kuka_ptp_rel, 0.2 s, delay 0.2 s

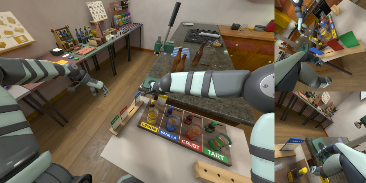R joints 133 -1 44 96 34 3 -5, 568 23 188, 9 4 -99, 97 24 10, 26, tips 13 20 105, 20 59 105, 5 58 105, -8 34 55. L joints 148 37 -9 93 -17 -51 -85, 488 330 187, -1 0 -100, -35 94 0, 37, tips 13 -15 104, 20 -64 105, 5 -64 105, -9 -34 55. Torso joints 744. Base. Camera 134 20 640, 68 15 -71, 22 -98 0

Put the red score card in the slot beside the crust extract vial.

R: PTP_REL {A1 -0.88, A2 -1.11, A3 1.01, A4 0.52, A5 -7.10, A6 -1.10, A7 -9.24}
R: GRIP(25.7)
L: GRIP(37.1)
